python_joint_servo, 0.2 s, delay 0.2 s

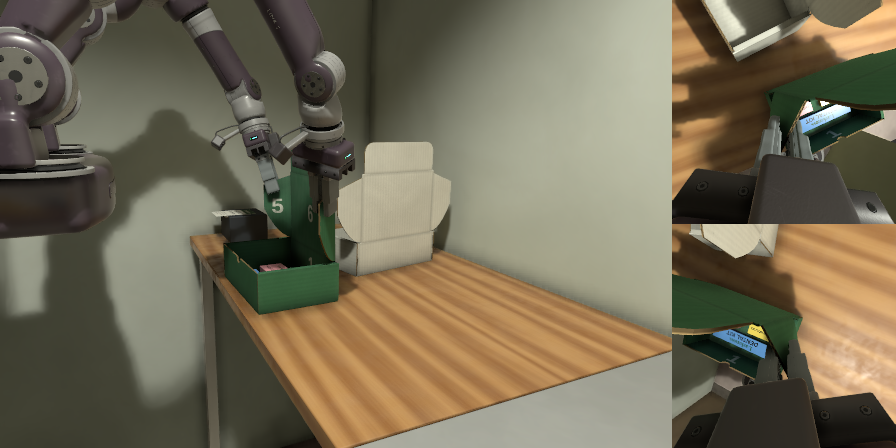R joints 3 27 15 107 46 28 -72, 479 -137 188, 20 32 -93, 50 -85 -19, 13. L joints 2 22 24 100 43 29 -68, 478 127 188, 18 -33 -93, -50 -84 20, 12. Torso joints 748. Base. Camera 124 -873 323, 45 87 -20, 89 -45 1
right.servo_j([0.054, 0.478, 0.260, 1.859, 0.795, 0.487, -1.254])
right.gripper.move(0.013)
left.servo_j([0.031, 0.392, 0.425, 1.746, 0.744, 0.514, -1.179])
left.gripper.move(0.012)
torso.move(0.748)
base.move(0.000, 0.000, 0.000)

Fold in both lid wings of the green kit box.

right.servo_j([0.034, 0.457, 0.305, 1.935, 1.168, 0.470, -1.109])
right.gripper.move(0.011)
left.servo_j([0.012, 0.353, 0.492, 1.810, 1.083, 0.487, -0.990])
left.gripper.move(0.010)
torso.move(0.750)
